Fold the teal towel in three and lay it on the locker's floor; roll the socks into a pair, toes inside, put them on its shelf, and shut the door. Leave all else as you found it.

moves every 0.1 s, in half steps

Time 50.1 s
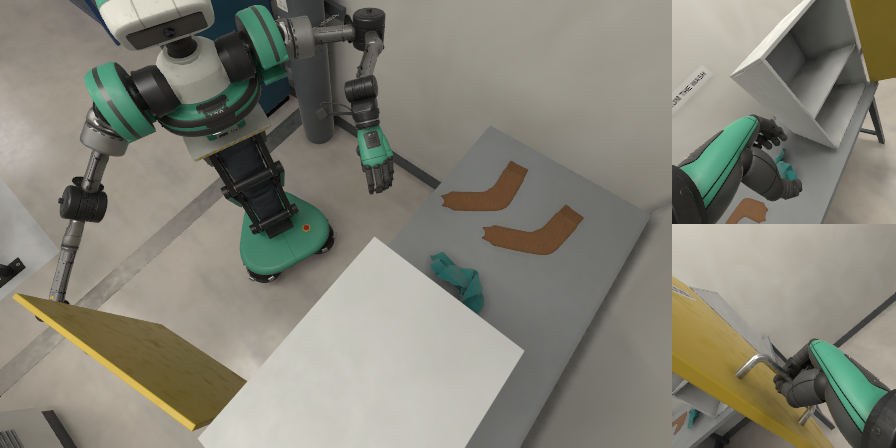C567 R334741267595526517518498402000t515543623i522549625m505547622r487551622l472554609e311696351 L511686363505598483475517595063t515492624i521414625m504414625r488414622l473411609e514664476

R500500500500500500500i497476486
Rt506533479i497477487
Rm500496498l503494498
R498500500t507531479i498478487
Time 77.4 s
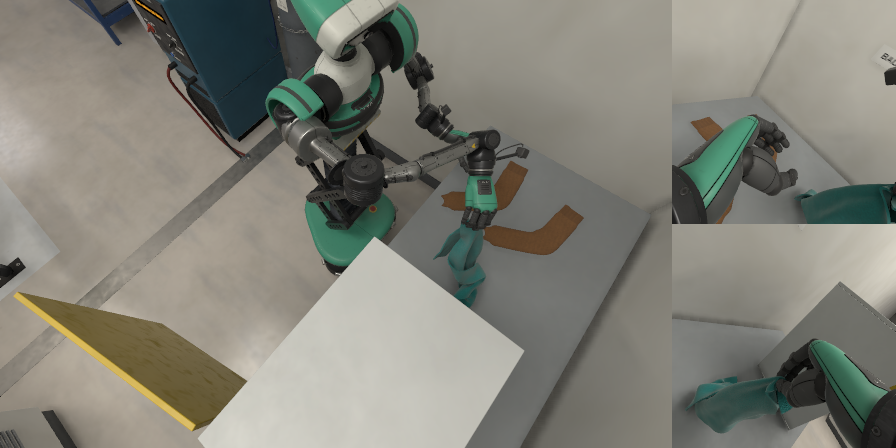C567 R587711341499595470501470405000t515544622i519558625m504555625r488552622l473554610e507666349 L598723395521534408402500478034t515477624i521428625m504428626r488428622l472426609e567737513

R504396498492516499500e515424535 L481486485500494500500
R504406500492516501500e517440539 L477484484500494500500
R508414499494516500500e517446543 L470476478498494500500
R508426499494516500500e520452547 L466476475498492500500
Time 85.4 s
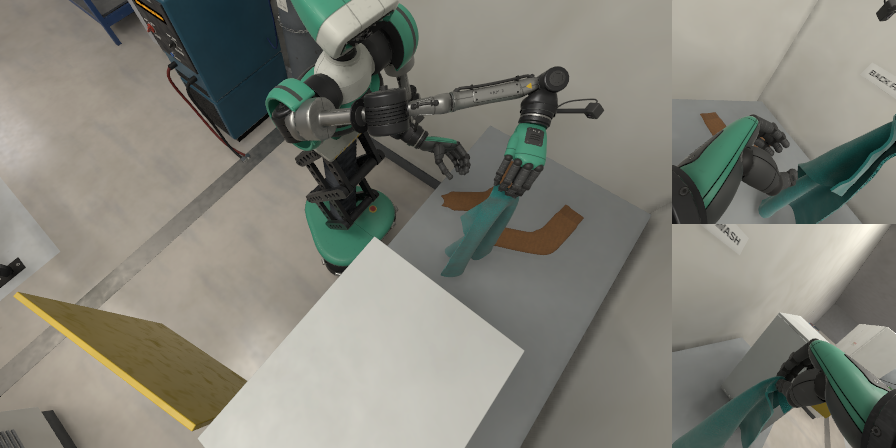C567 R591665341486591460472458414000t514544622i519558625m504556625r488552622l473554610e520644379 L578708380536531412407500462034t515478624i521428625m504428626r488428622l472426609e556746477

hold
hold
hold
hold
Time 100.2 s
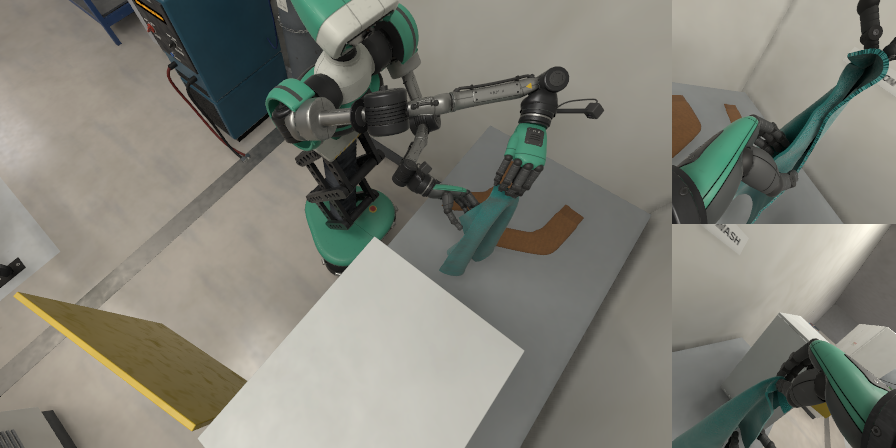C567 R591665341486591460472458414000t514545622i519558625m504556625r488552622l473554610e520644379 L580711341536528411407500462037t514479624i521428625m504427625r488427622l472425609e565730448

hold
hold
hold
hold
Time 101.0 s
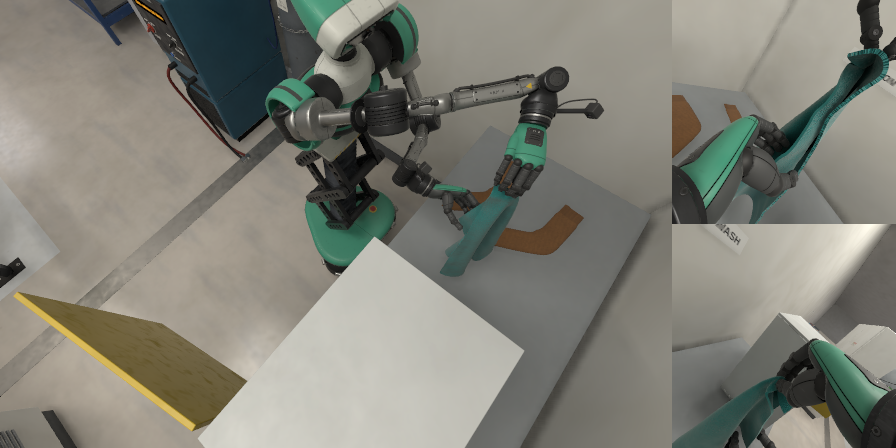C567 R591665341486591460472458414000t514545622i519558625m504556625r488552622l473554610e520644379 L580711341536528411407500462037t514479624i521428625m504427625r488427622l472425609e565730448

hold
hold
hold
hold
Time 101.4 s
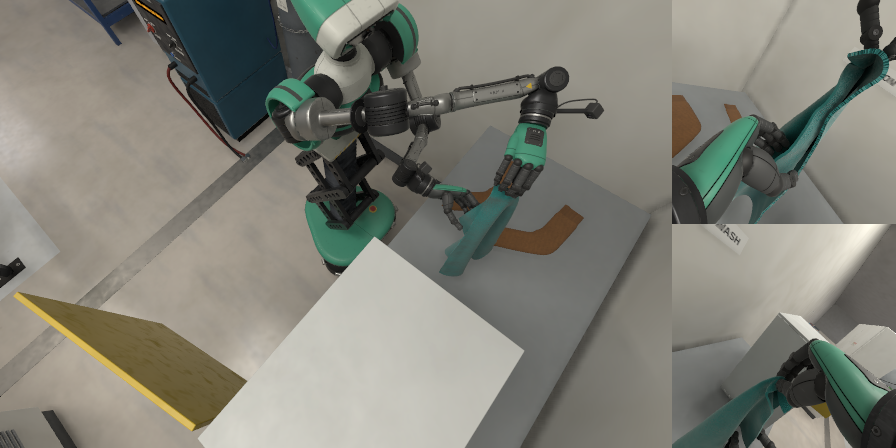C567 R591665341486591460472458414000t514545622i519558625m504556625r488552622l473554610e520644379 L580711341536528411407500462037t514479624i521428625m504427625r488427622l472425609e565730448

hold
hold
hold
hold
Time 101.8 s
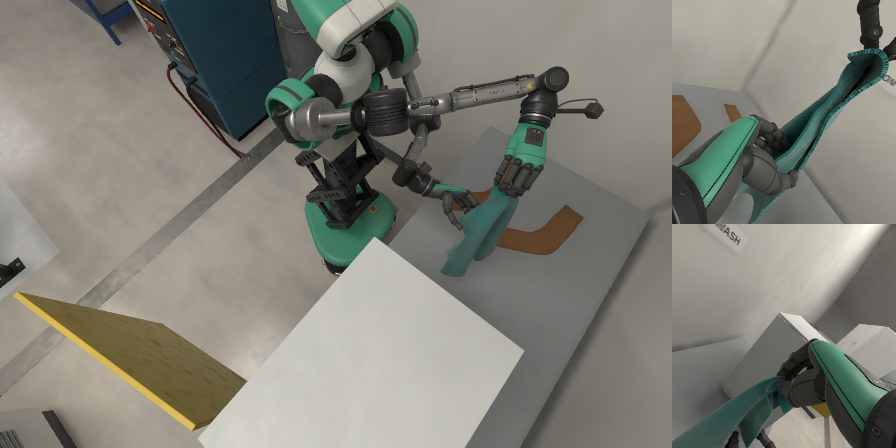C567 R591665341486591460472458414000t514545622i519558625m504556625r488552622l473554610e520644379 L580711341536528411407500462037t514479624i521428625m504427625r488427622l472425609e565730448

hold
hold
hold
hold
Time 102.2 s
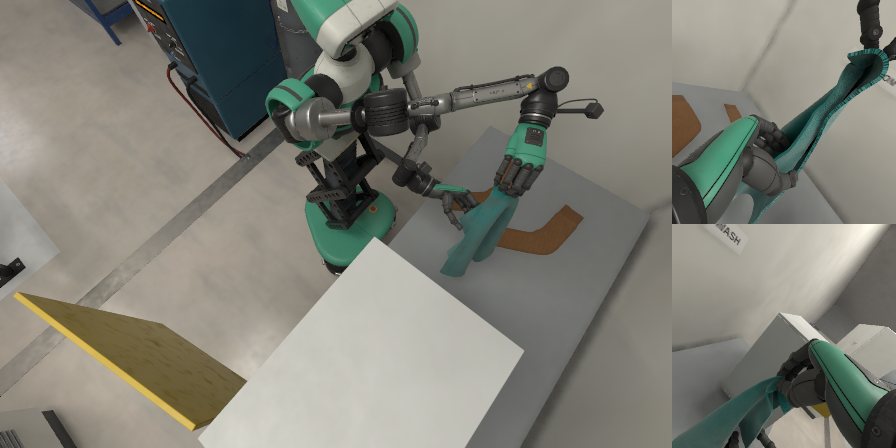C567 R591665341486591460472458414000t514545622i519558625m504556625r488552622l473554610e520644379 L580711341536528411407500462037t514479624i521428625m504427625r488427622l472425609e565730448

hold
hold
hold
hold
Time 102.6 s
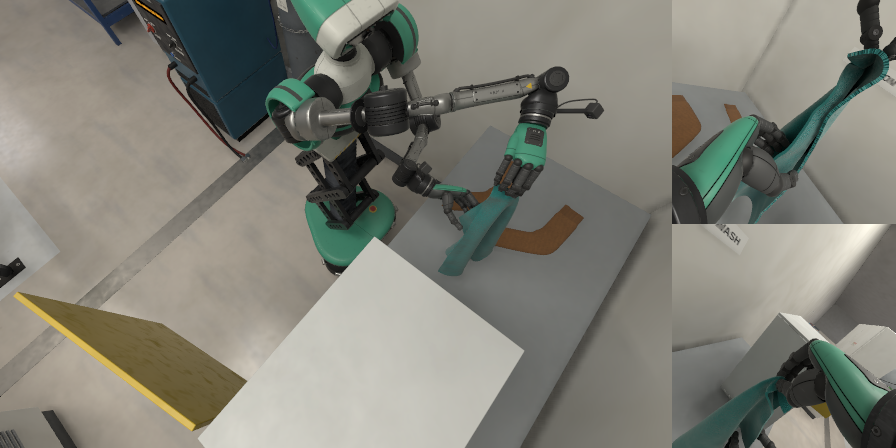C567 R591665341486591460472458414000t514545622i519558625m504556625r488552622l473554610e520644379 L580711341536528411407500462037t514479624i521428625m504427625r488427622l472425609e565730448

hold
hold
hold
hold
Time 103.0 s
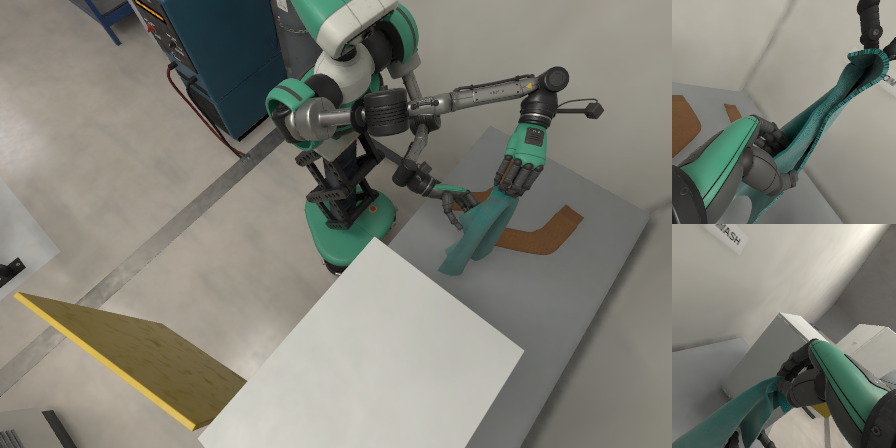C567 R591665341486591460472458414000t514545622i519558625m504556625r488552622l473554610e520644379 L580711341536528411407500462037t514479624i521428625m504427625r488427622l472425609e565730448

hold
hold
hold
hold
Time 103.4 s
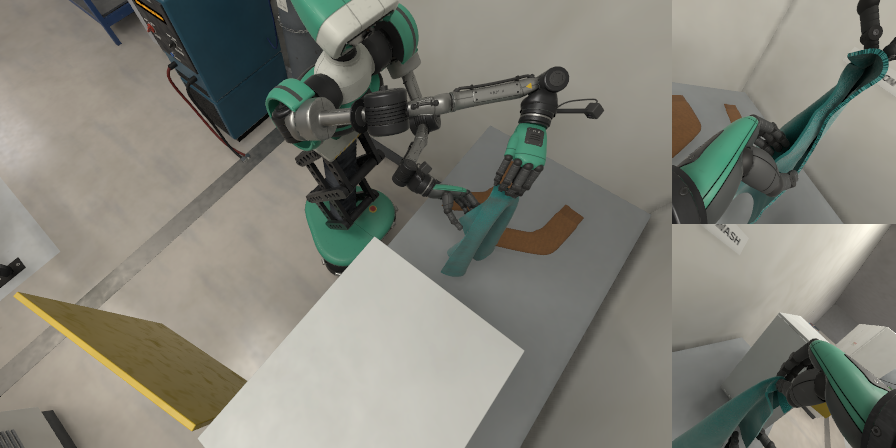C567 R591665341486591460472458414000t514545622i519558625m504556625r488552622l473554610e520644379 L580711341536528411407500462037t514479624i521428625m504427625r488427622l472425609e565730448

Lt501496500i500503500m500504500r500504500l500504500
Lt501495500i500504500m500505500r500505500l500505500
Lm500505500r500505500l500505500
Lt500496500i500504500m500505500r500505500l500505500
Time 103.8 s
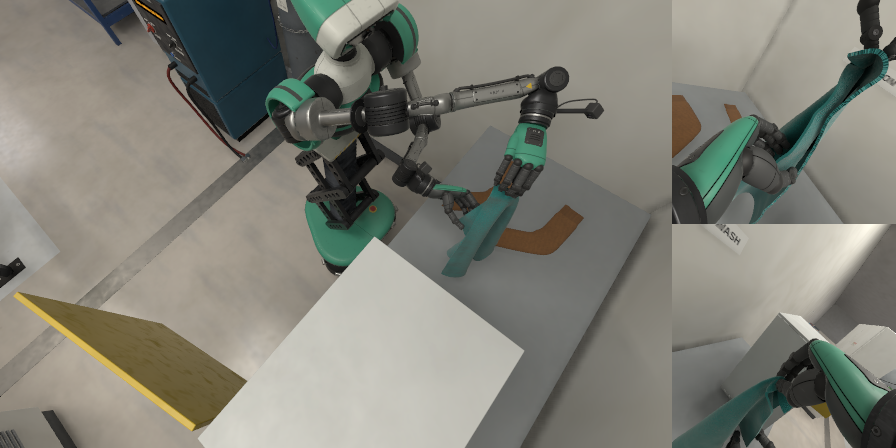C567 R591665341486591460472458414000t514545622i519558625m504556625r488552622l473554610e520644379 L580711341536528411407500462028t515475624i521431625m504432625r488432622l472430609e565730448

Lt500497500i500504500m500505500r500505500l500505500
Lt500497500i500504500m500505500r500505500l500505500
Lt500497500i500504500m500505500r500505500l500506500
Lt500496500i500504500m500505500r500505500l501506500
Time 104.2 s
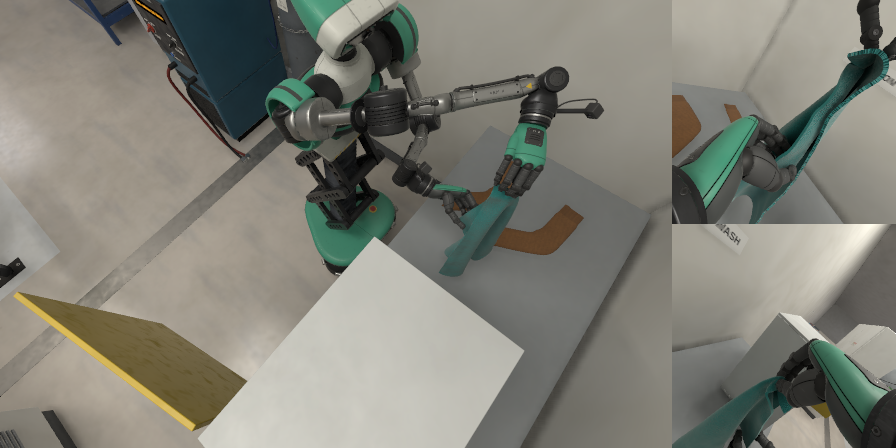C567 R591665341486591460472458414000t514545622i519558625m504556625r488552622l473554610e520644379 L580711341536528411407500462018t515471624i521437625m504439625r488439622l472437609e565730448

Lt500496500i500504500m500505500r500505500l501506500
Lt500496500i500504500m500505500r500505500l500506500
Lt500496500i500504500m500505500r500505500l500505500
Lt499496500i500504500m500505500r500505500l500506500
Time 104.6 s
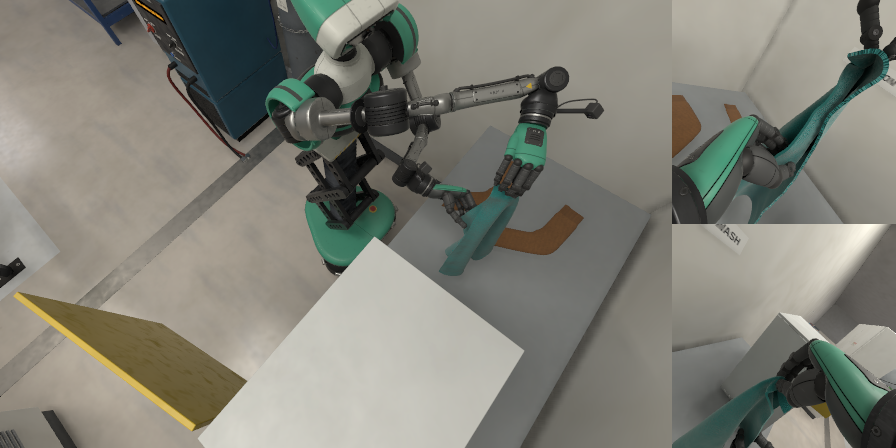C567 R591665341486591460472458414000t514545622i519558625m504556625r488552622l473554610e520644379 L580711341536528411407500462009t516467624i521441625m504444626r488444622l472443609e565730448

Lt499496500i500504500m500505500r500505500l500506500
Lt500496500i500504500m500505500r500505500l500506500
Lt500495500i500505500m500506500r500505500
Lt500495500i500505500r500504500
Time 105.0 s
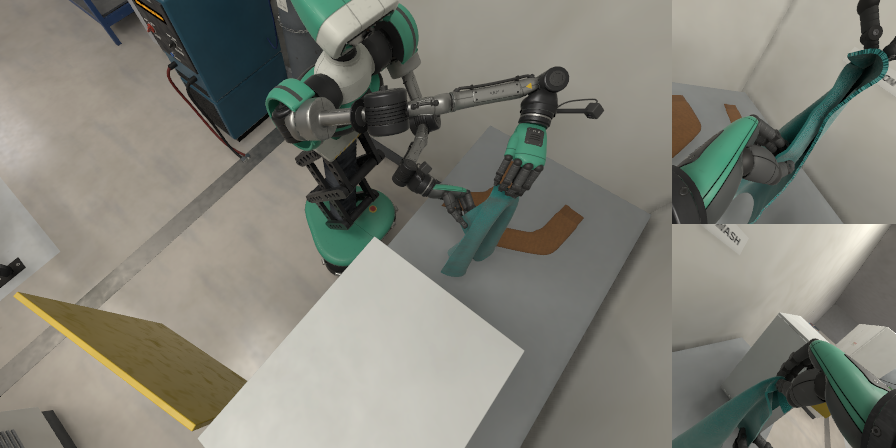C567 R591665341486591460472458414000t514545622i519558625m504556625r488552622l473554610e520644379 L580711341536528411407500462002t515464625i521445626m504450627r488451622l472451610e565730448

Lt500493500i500506500
Lt501497499i500507499
Lt501490497i500505498m500505497
Lt503471489i498515494m501510495
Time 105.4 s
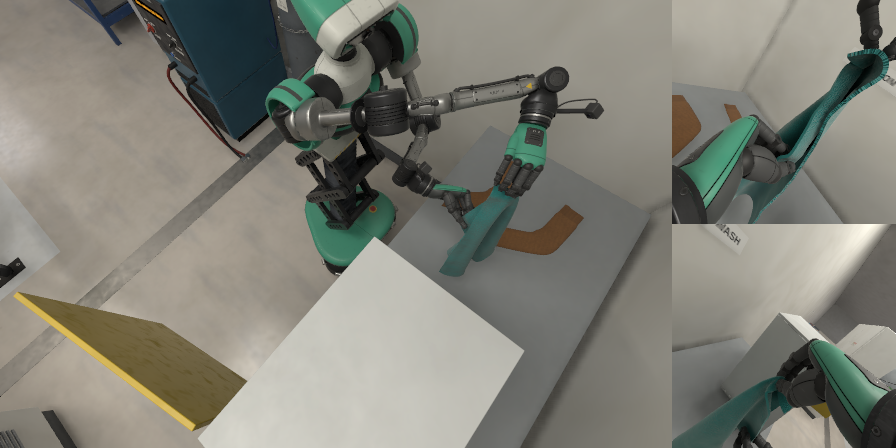C567 R591665341486591460472458414000t514545622i519558625m504556625r488552622l473554610e520644379 L580711341536528411407500462000t515466626i521449626m504451626r488453622l472451610e565730448

Lt506456477i497521489m501513492
Lt508449470i497525486m502515491
hold
Lt507452471
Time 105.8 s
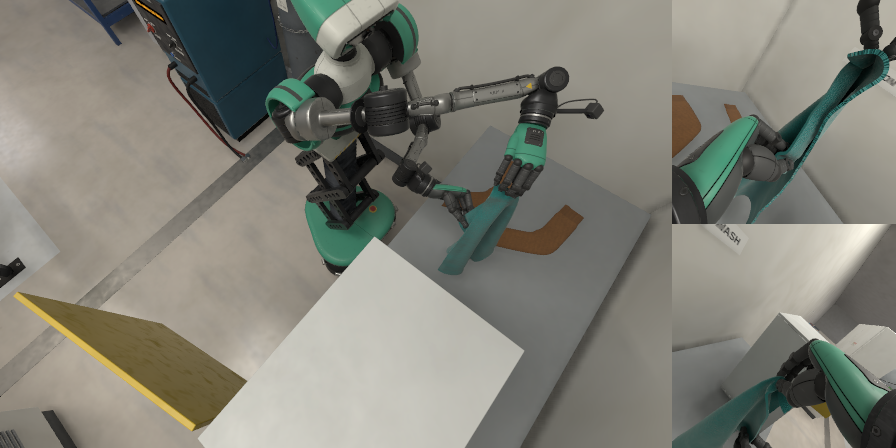C567 R591665341486591460472458414000t514545622i519558625m504556625r488552622l473554610e520644379 L580711341536528411407500462000t514462625i522448626m503452626r488453622l472451610e565730448

hold
hold
hold
hold
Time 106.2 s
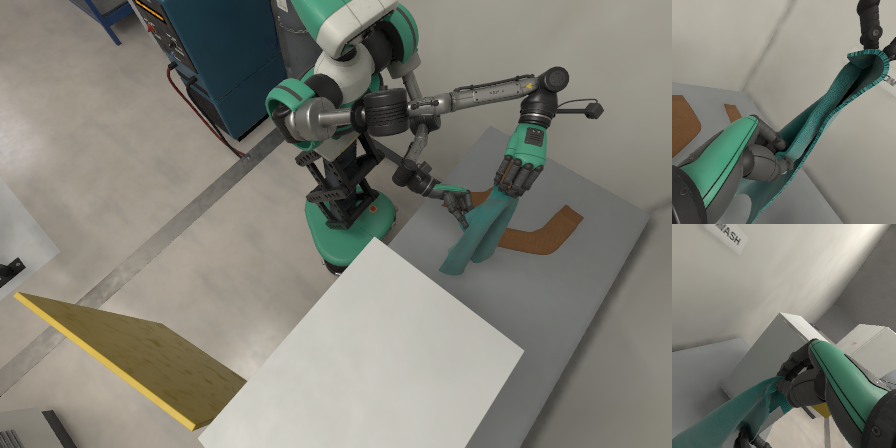C567 R591665341486591460472458414000t514545622i519558625m504556625r488552622l473554610e520644379 L580711341536528411407500462000t513462625i522448626m503452626r488453622l472451610e565730448

L498500500
hold
hold
hold
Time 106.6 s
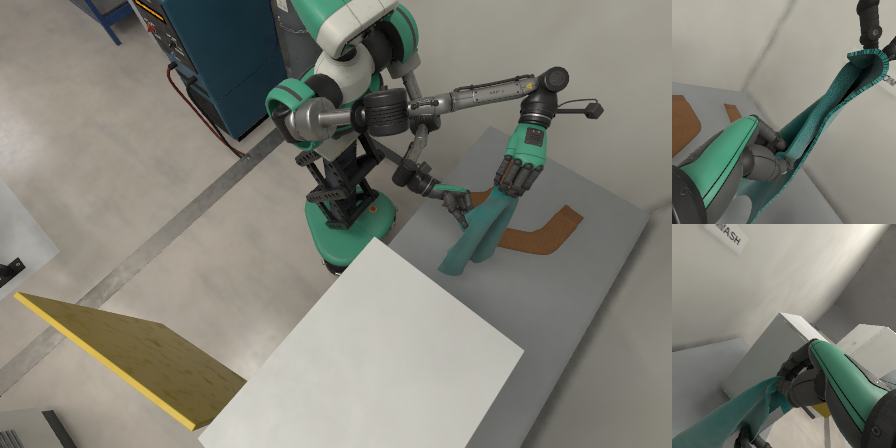C567 R591665341486591460472458414000t514545622i519558625m504556625r488552622l473554610e520644379 L580711341536528411407500462000t513462625i522448626m503452626r488453622l472451610e564730448

hold
hold
hold
hold
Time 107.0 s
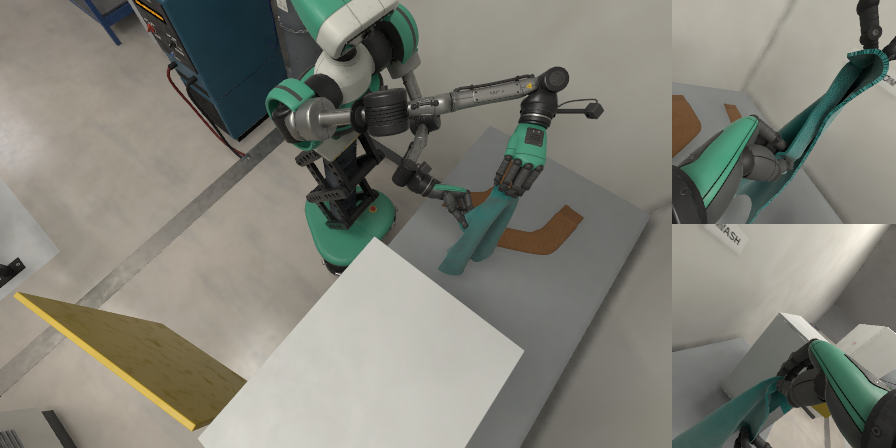C567 R591665341486591460472458414000t514545622i519558625m504556625r488552622l473554610e520644379 L580711341536528411407500462000t513462625i522448626m503452626r488453622l472451610e564730448

hold
hold
hold
hold
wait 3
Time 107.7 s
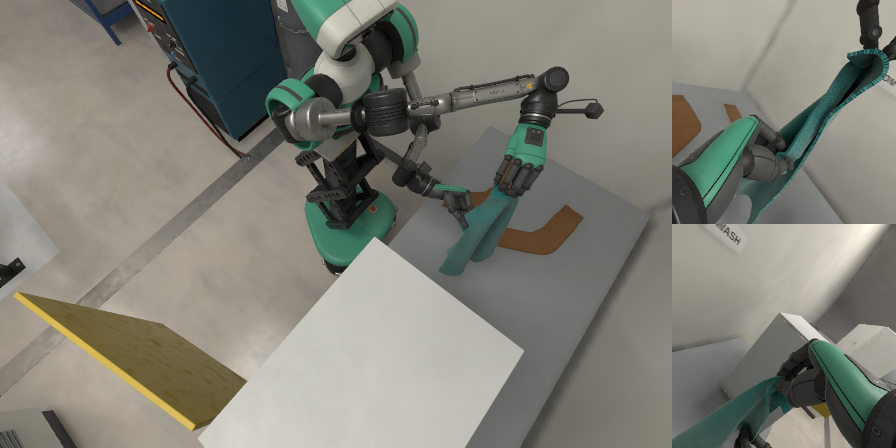C567 R591665341486591460472458414000t514545622i519558625m504556625r488552622l473554610e520644379 L580711341536528411407500462000t513462625i522448626m503452626r488453622l472451610e564730448

hold
hold
hold
R496496500502496500500 L502496504502504500500
R494496500504490502500 L504492506504508500500
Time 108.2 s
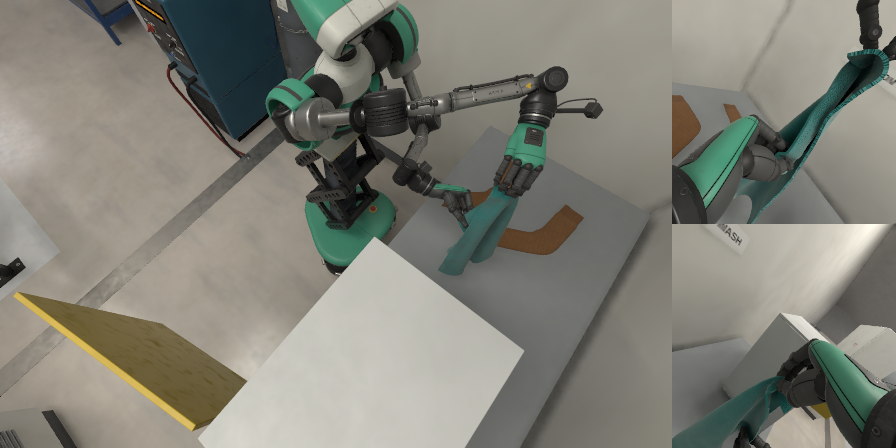C567 R591665341487591461473459413000t514545622i519558625m504556625r488552622l473554610e520643378 L581710342535528411407500464000t513462625i522448626m503452626r488453622l472451610e565730449

R488492501506480502500e466480457 L509486509510516499500
R486490503508470503500e452472448 L511480509514522499500i496526486
R482486501510464503500e442466447 L515476511516526499500
R480488502512464505500 L515476513516526499500
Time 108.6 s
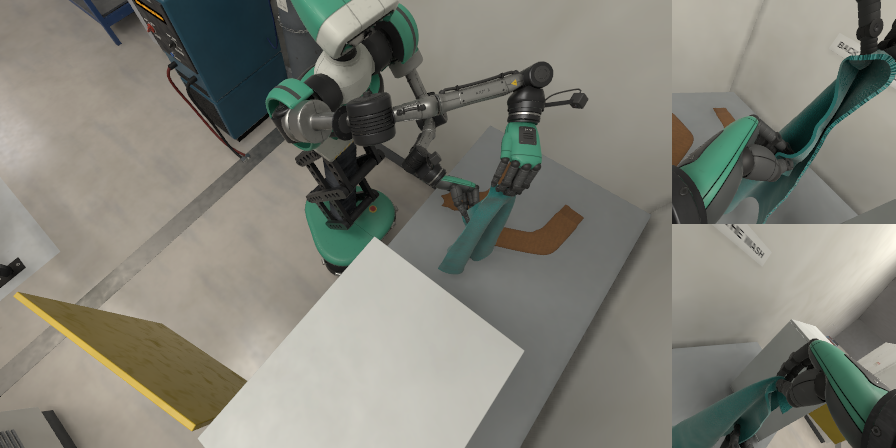C567 R588663341492593464493463407000t515545622i519558625m504556625r488552622l473554610e511638369 L582707344521537409402503479000t513462625i522448626m503452626r488453622l472451610e570729453

R480488504512464505500 L517476515516528499500
R482488503512462505500 L517474513516528499500
R482488501512462503500 L517474511516528499500
R482488499512462503500 L515474511516528501500e540476521
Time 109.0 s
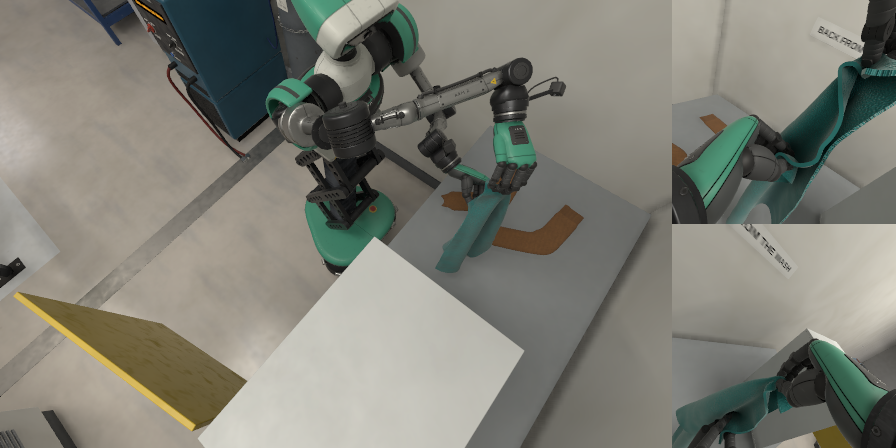C567 R585661342498595470519471406000t515545622i519558625m504555625r488552622l473554610e500635360 L585703346504547412400506498000t513461625i522448626m503452626r488453622l472451610e577727458

R480488500512462505500 L515476511518528501500
R482488501512462505500 L515474513518530499500
R482488501512462505500 L517476513516530499500
R482488501512462505500e453504470 L517476511516528499500
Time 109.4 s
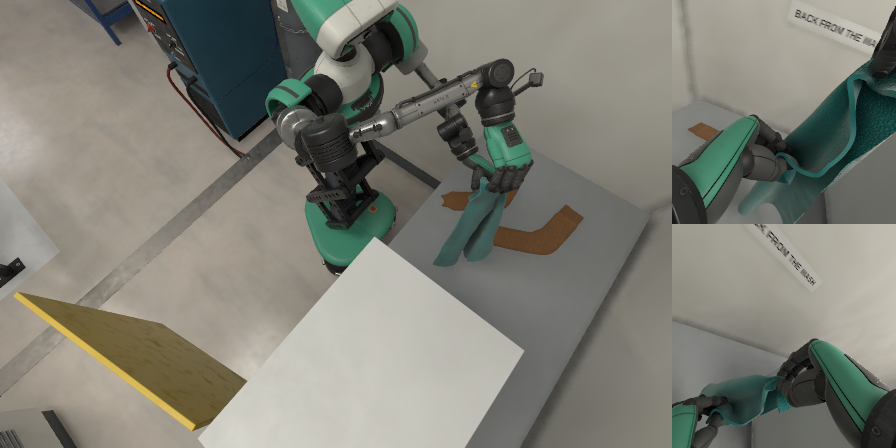C567 R581659342501597477542479412000t515545622i519558625m504555625r488552622l473554610e489635352 L587699348489556418402505517000t513461625i522448626m503452626r488453622l472451610e585721461

R482490501512462505500e457512469 L517474511516528499500
R482488501512462503500e463518469 L515474511518528501500
R482492499512462505500 L515476511518528501500
R484488499512462505500 L517476509516528499500
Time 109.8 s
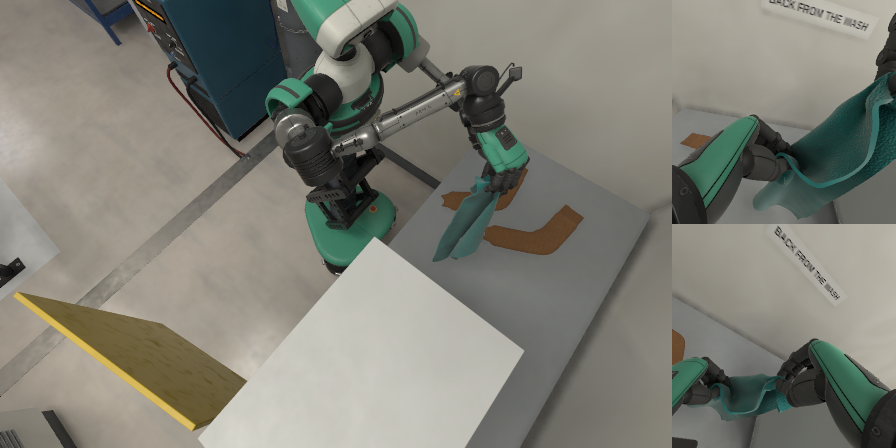C567 R577657343502599487567489427000t516545622i519558625m504555624r488552622l473554610e482638346 L590694351472566431408502539000t513461625i522449626m503452626r488453622l472451610e590714463

R484490499512462505500 L517476509516528499500
R482488501512462503500i501476489 L515476511516528499500
R482488501512464503500 L515474511518528499500
R484492499512466503500 L513474511518526497500
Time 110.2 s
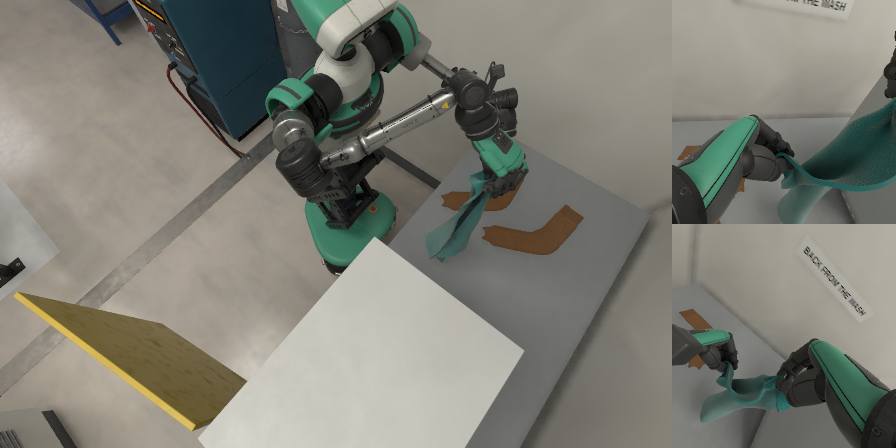C567 R574655343502600496584496446000t516545622i519559625m504555624r488552622l473554610e476642342 L593689354461574446417497556000t513461625i522449626m503452626r488453622l472451610e594707462

R486498497510474499500 L511466515519522492500
R488508495508482495500 L510462521519518484500
R490516495505490492500 L508458527520514476500
R490526495505496490500 L507456534522510470500
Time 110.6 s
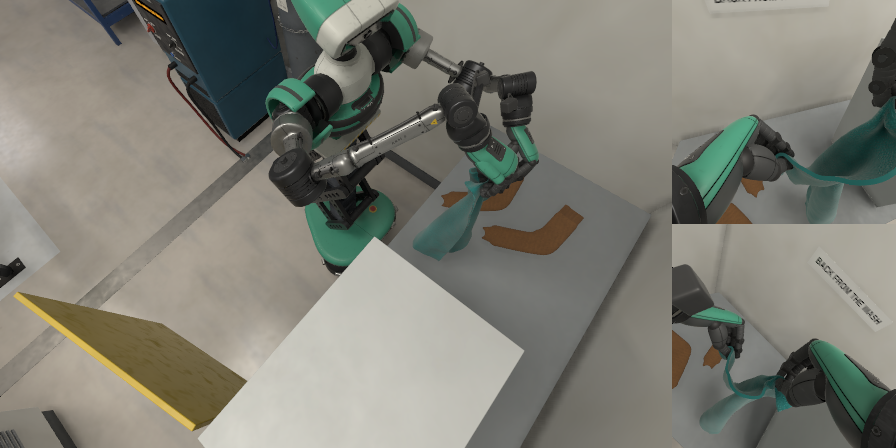C567 R572656342505600501590496456000t517545622i519559625m504555624r488552622l473554610e472646339 L594683358463584459424498565000t513461625i522449626m503452626r488453622l472451610e597698459

R489528493505500488500e465518487 L507452536524508468500
R491528493507502487500e465522487 L505452534524508468500
R491528493505502488500e465526487 L505452534524508468500
R491526493505500490500e471524488 L504456530520508470500
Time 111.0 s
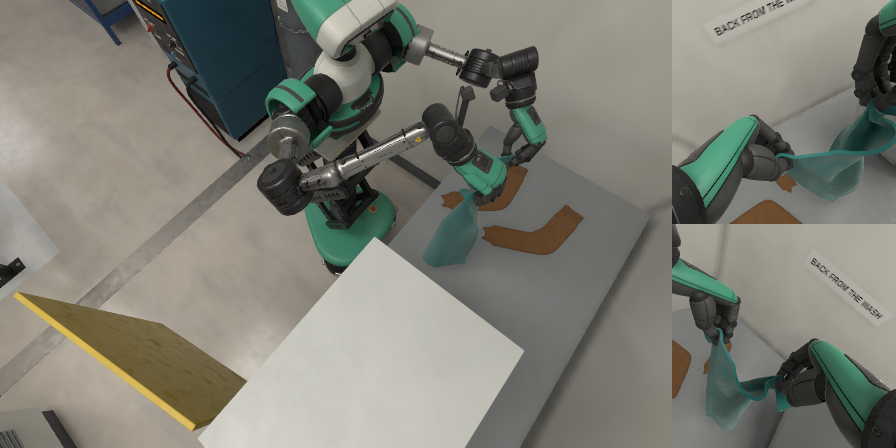C567 R571663341515599504589489455000t517545622i519559625m504555624r488552622l473554610e465651336 L597673366484596477428505569000t514461625i522449626m503452626r488453622l472451610e599686458

R494516496504500494500 L504472520513506481500
L501488508505502492500
hold
L500500502500500500500
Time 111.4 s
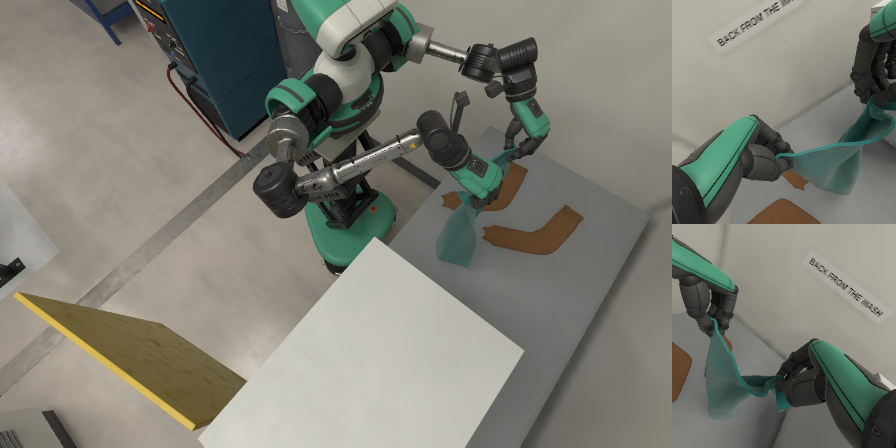C567 R570664341516598506588488455000t517545622i519559625m504555624r488552622l473554610e463653335 L597671368490598481430506571000t514461625i522449626m503452626r488453622l472451610e599681458

hold
hold
hold
R496510496502500494500t505535478m501489495 L501482512509504487500
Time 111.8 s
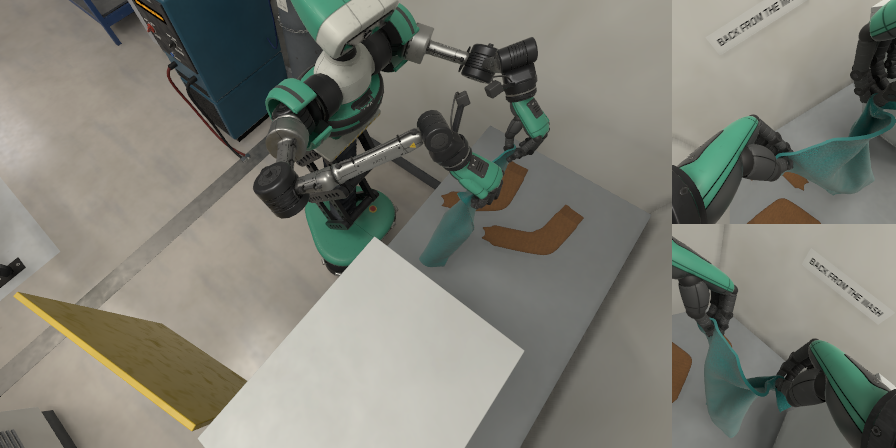C567 R570664341516598506588488455000t517545622i519559625m504555624r488552622l473554610e463653336 L597671368490598482430506571000t514461625i522449626m503452626r488453622l472451610e599682458

R494522495503500490500t503524487i501482493m501493497r500502500l499502500 L504466524518508474500
R491526493505502490500t500503498i501494498m500501500r500507500l500506500 L502462526520512468500
R492522495507502489500t498491502i501499500m500504501 L498472520517514467500
R494518495507504491500t497484502i499506500m500510501r500509500l500509500 L497484512515516467500
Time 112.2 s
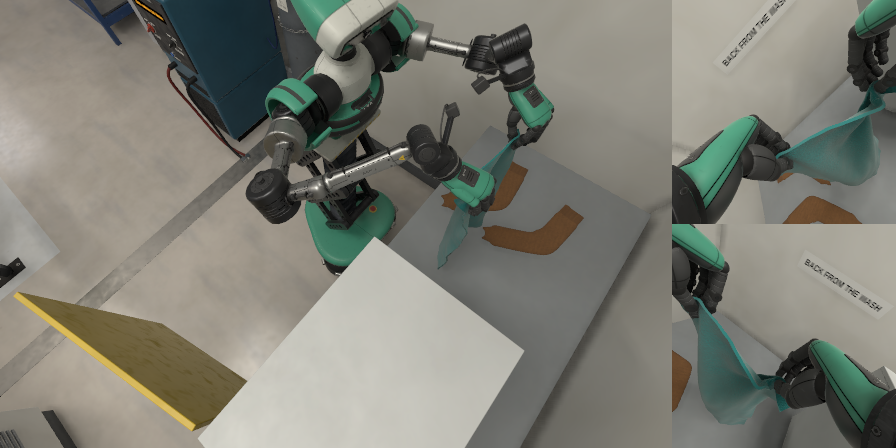C567 R569669339524597509587483453004t517539623i521559626m504558625r488558622l473559610e458657334 L598664373511599494438512578000t514461625i522449626m503452626r488453622l472451610e599674458

R496516496507504493500t497489502i500501499m500505500r500503500l500503500 L496492504514518469500
R498514496508504495500t498490501i500506500m500506500r500506500l500507500 L496500500512522469500
R498514494508504497500t500498500i500502500m500502500r500503500l500503500 L496500500512522469500
R496514494508504497500t500494500i500507500m500507500r500508500l500508500 L496500500512522469500
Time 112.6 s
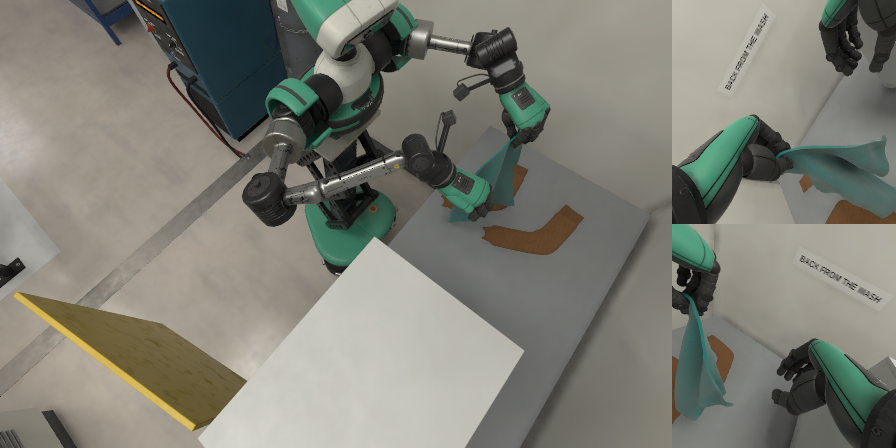C567 R569672339527595513585483450020t515529625i521564625m504564625r488564622l473566610e455660334 L598664374530595499451516586000t514460625i522449626m503452626r488453622l472451610e599672458

R496514496508504495500t500499500i500502500m500502500r500503500l500503500 L494500500510522469500
R496514496508506495500t500494500i500506500m500506500r500507500l500507500 L494500500510522469500
R496514496510506495500t500498500i500502500m500502500r500502500l500502500 L494502500512522469500e505488516
R496518496511506493500t500493500i500507500m500507500r500507500l500507500 L498500504510524469500
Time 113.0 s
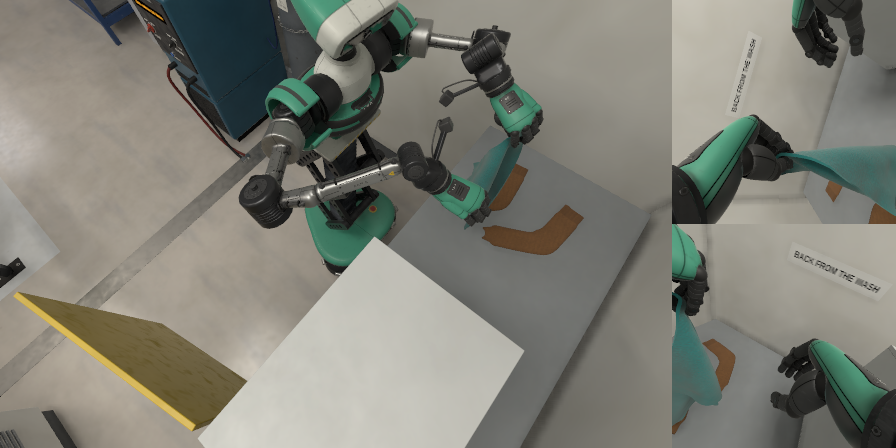C567 R568675338531594517582483446030t515524624i521569625m504570625r488571622l473572610e452662333 L598664374550586500469518593000t514460625i522448626m503452626r488453622l472451610e600670461

R494524498513508491500t500498500i500502500m500501500r500501500l500502500 L500502506506526471500
R492532501517514485500t500494500i500505500m500505500r500505500l500505499 L503502512502528474500
R490540505520518480500t500498500i500501500m500501500r500501500l500501499 L505502516498530478500
R489544507522520478500t501498500i500502500m500502500r500502500l500502500 L510502519496532480500
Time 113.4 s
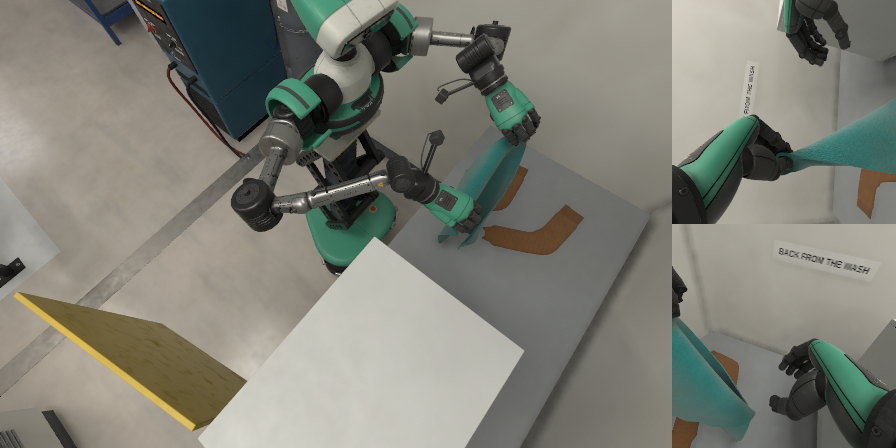C567 R567682338544586526574482435040t514519624i521574625m504574625r488575622l473577609e446667333 L600664376566574488494521598000t514459625i522448626m503451626r488453622l472451610e603672468

R489546507524520478500 L512502519496532480500
R491550507524520478500 L512502519496534480500
R491552507524520478500t500502500m500499500r500499500l500499500 L512502519496534480500
R489550507524522476500t500501500i500499500 L514502521494534480500
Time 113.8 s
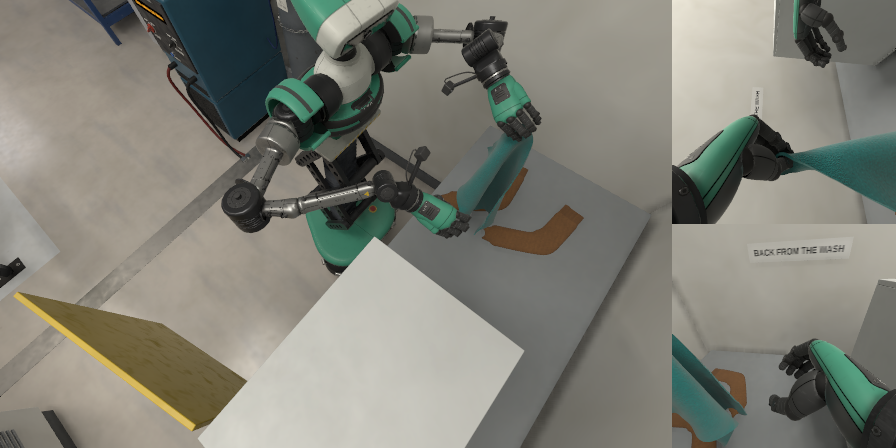C567 R566692340561573532561483423039t515520624i521575625m504574625r488575622l473577609e438673335 L602664379571564470520522595000t514459625i522448626m503451626r488453622l472451610e605678481

R489550507526522476500t500502500i500498500m500498500r500498500l500498500 L514502521494534480500
R489550509526520478500t500505500 L514502521494534480500
R491550509526520478500t500501500i500498500m500498500r500498500 L514502519496532480500
R491550509524522478500t500504499i500498499l500499500 L514502519496532480500
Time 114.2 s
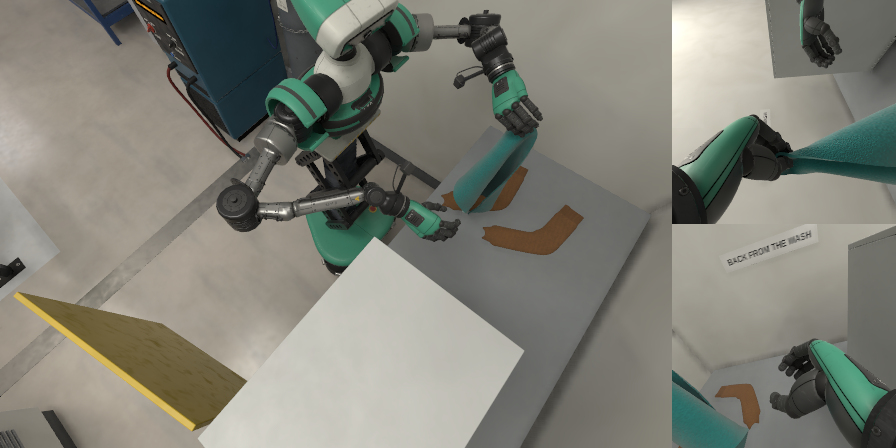C567 R564701342576556533546489412034t515523624i521572625m504572625r488573622l473575609e432678337 L605664382570552452545520587000t514459624i522448626m503451626r488453622l472451610e605682495

R491552509524522476500t500499500i500499500l500499500 L514502519496534480500
R491548509524520478500 L514502519495532482500
R493544509522518480500 L513502517495530482500
R495532506517514485500 L511500513497522486500
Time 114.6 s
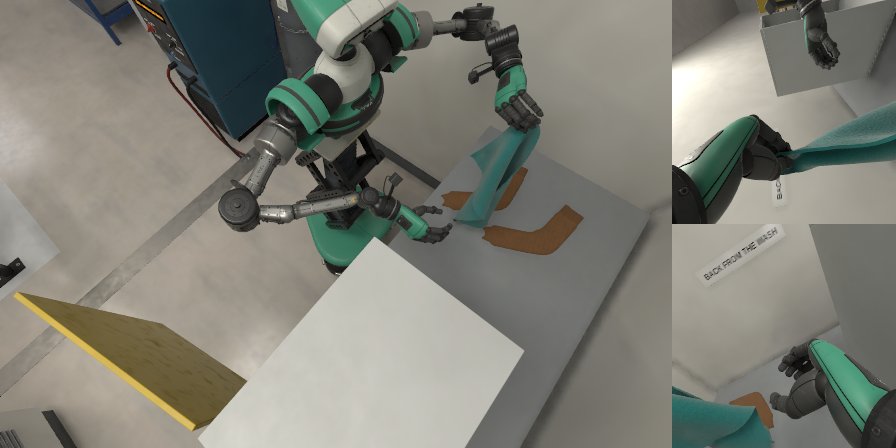C567 R563710343587539529533498406034t515523624i521572625m504571625r488572622l473575609e430683338 L607664385564541435565516574000t514459624i522448626m503451626r488453622l472451610e603684506

R496522504511510489500 L509500509499514490500
R498510500505506494500 L504500504500508496500
hold
R500500500
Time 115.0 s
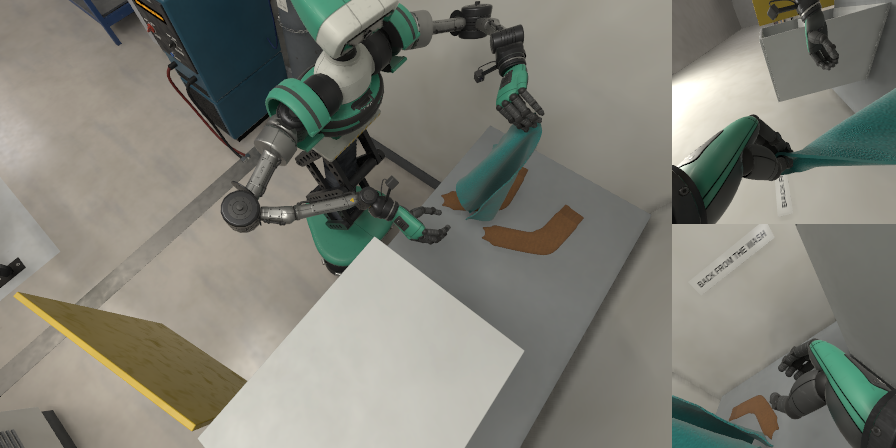C567 R563712343590534527529500404034t515522624i521572625m504571625r488572622l473575609e430684338 L608664386562539432569514571000t514459624i522448626m503451626r488453622l472451610e602684509

hold
hold
hold
hold
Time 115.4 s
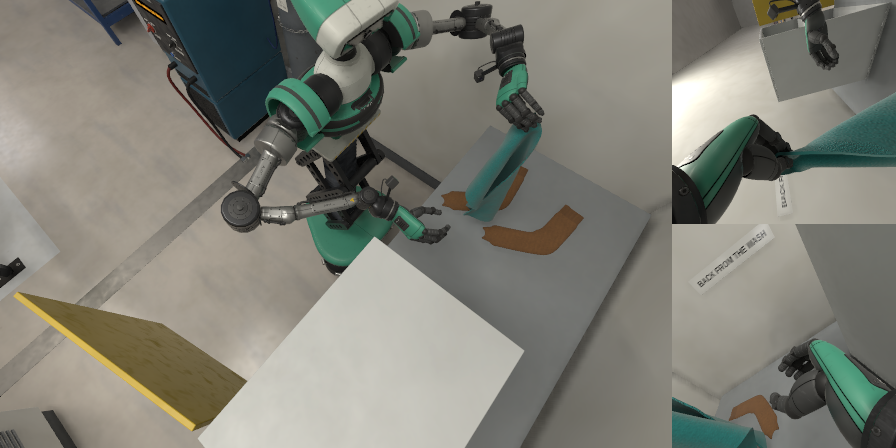C567 R563712343590534527529500404034t515522624i521572625m504571625r488572622l473575609e430685338 L608664386562540432569514571000t514459624i522448626m503451626r488453622l472451610e602684509

hold
hold
hold
hold
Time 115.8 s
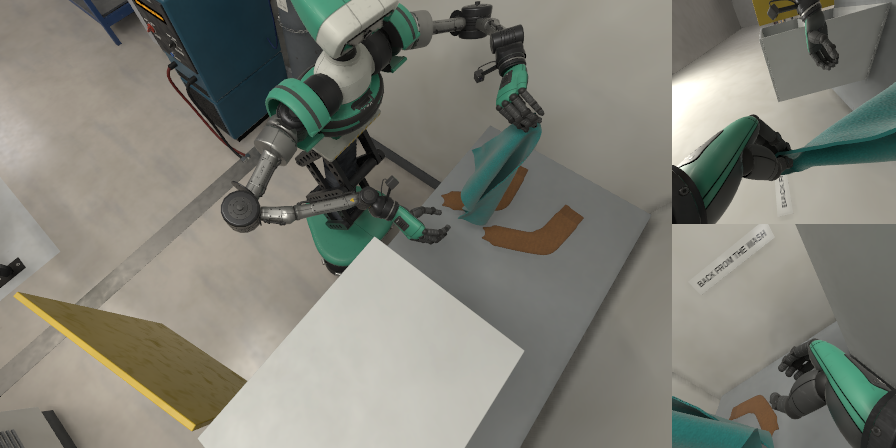C567 R563712343590534527529500404034t515522624i521572625m504571625r488572622l473575609e430685338 L608664386562540432569514571000t514459624i522448626m503451626r488453622l472451610e603684509

hold
hold
hold
hold
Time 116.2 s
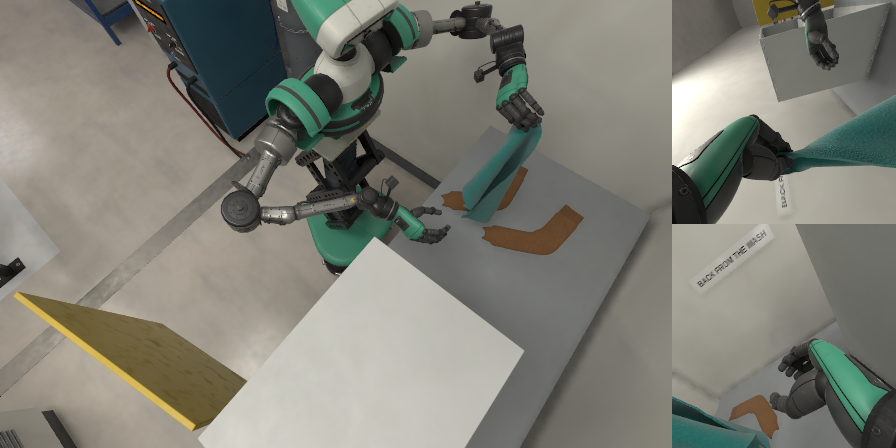C567 R563712343590534527529500404034t515522624i521572625m504571625r488572622l473575609e430685338 L608664386562540432569514571000t514459624i522448626m503451626r488453622l472451610e603684509

hold
hold
hold
hold
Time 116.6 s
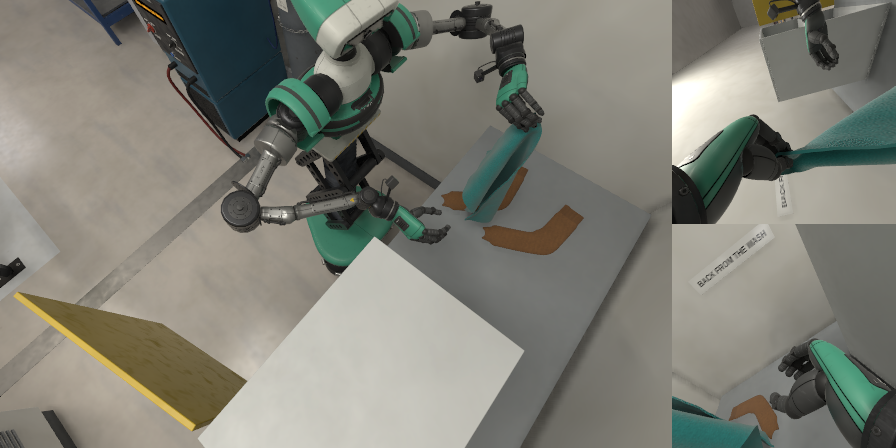C567 R563712343590534527529500404034t515522624i521572625m504571625r488572622l473575609e430685338 L608664386562540432569514571000t514459624i522448626m503451626r488453622l472451610e603684509

hold
hold
hold
hold
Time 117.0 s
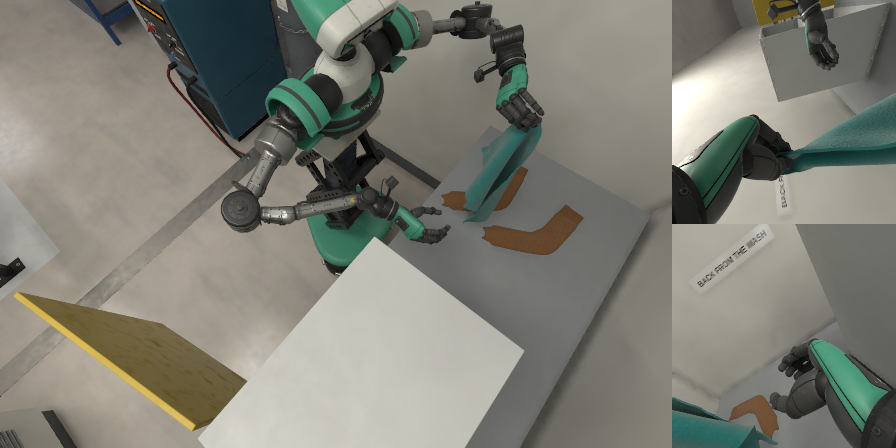C567 R563712343590534527529500404034t515522624i521572625m504571625r488572622l473575609e430685338 L608664386562540432569514571000t514459624i522448626m503451626r488453622l472451610e603684509

hold
hold
hold
hold
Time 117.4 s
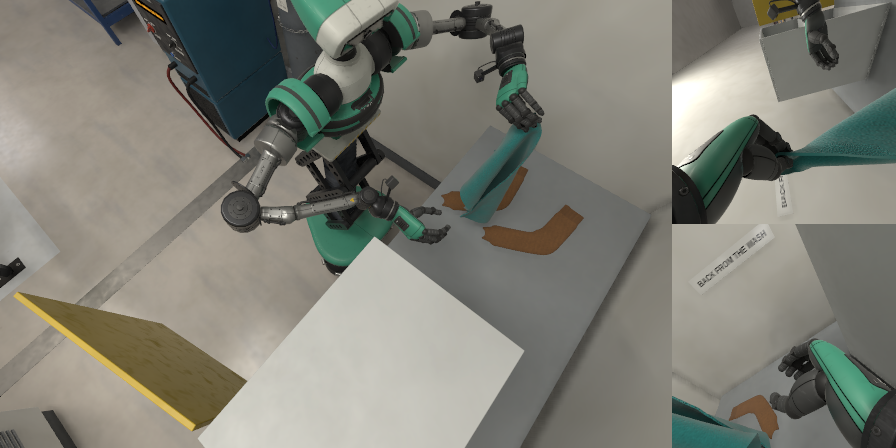C567 R563712343590534527529500404034t515522624i521572625m504571625r488572622l473575609e430685338 L608664386562540432569514571000t514459624i522448626m503451626r488453622l472451610e603684509

hold
hold
hold
hold
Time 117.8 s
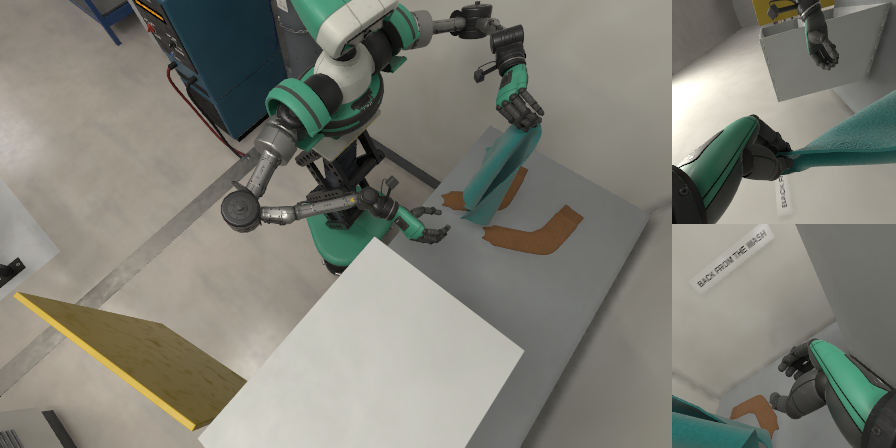C567 R563712343590534527529500404034t515522624i521572625m504571625r488572622l473575609e430685338 L608664386562540432569514571000t514459624i522448626m503451626r488453622l472451610e603684509

hold
hold
hold
hold
